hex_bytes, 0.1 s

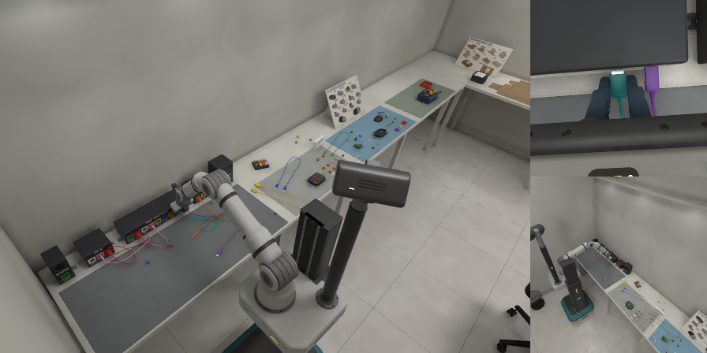R -384 1370 1243, -29 91 30, 70 -1 71, 19. Base. Camera 1419, 4 66 75, 100 -6 0

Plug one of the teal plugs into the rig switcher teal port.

7D67FA7DE800800800FFC800800800
